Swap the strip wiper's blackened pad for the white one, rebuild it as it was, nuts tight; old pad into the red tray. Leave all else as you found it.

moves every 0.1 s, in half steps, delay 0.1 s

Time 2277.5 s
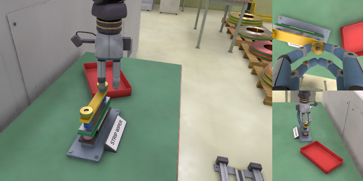C533 R488576376500600500489500599024t519481646i518521646m482507642r482493642e540455323

R498498504500468500500i500483494
R497498508500448500500t500510497i500484495m500499500r500501500
R495498511500428500500t499509497i500486495m500500501r500499500
R493500513500408500500t499509497i500487496m500501501r500499501
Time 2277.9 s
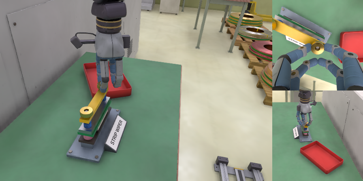C533 R487576378500600500457500590024t519481646i518520646m482507642r482493642e539456324

R491500513500394500500t499508498i500489497m500502501r500497501
R489500511500388500500t499507498i500491497m500504501r500497501
R485500508500388500500t499506498i500492497m500504501r500496501
R485500508502388502500t499505498i500493498m500505501r500495501
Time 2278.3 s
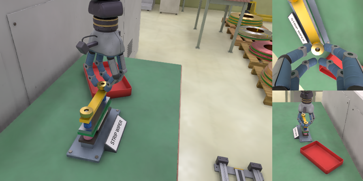C533 R485576379500600500411500545024t519480647i518520646m482509643r482490643e538457325

R484500504502388502500i500494498m500504501r500496501
R482498500502388500500t499507498i501492498m500501501r500499501
R482500498502388500500t499511496i501487496m500495498r500505498
R485500492500388500500i501486495m500493497r500507497
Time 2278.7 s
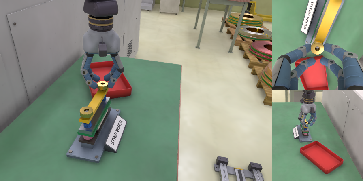C533 R482576380500600500408500460025t519480647i518520646m482512644r482488644e536458326

R485500490500388502500t500512496i501485495m500493497r500507497
R486500487500388500500t500512496
R490500485502388500500m500498500r500502500
R492500485502388502500t499511496i501488496m500500501r500500501
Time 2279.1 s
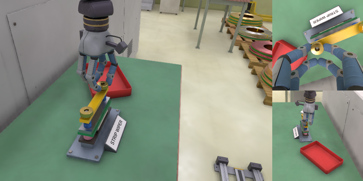C533 R479576378500600500463500407024t520480647i518520646m482507642r482493642e535458325

R496500482500388502500t498510497i501489497m500501501r500499501
R500500482500388500500t499509497i501490497m500502501r500498501
R498500484502400500500t499508498i501492498m500503501r500497501
R505500487500418500500t499507498i501493498m500504501r500496501
